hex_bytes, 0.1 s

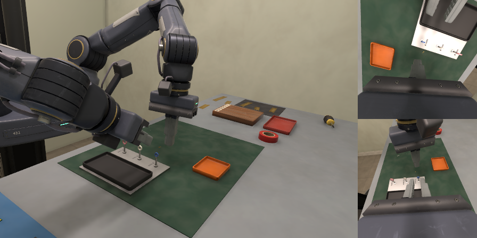R -59 224 489, 45 59 68, 84 0 -55, 16. L 0 267 581, -3 100 -6, -94 0 35, 0. Camera 1125, 3 34 94, 100 -9 0

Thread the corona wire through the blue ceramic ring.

800800800800800800D9B80680B8068087F277FFFF
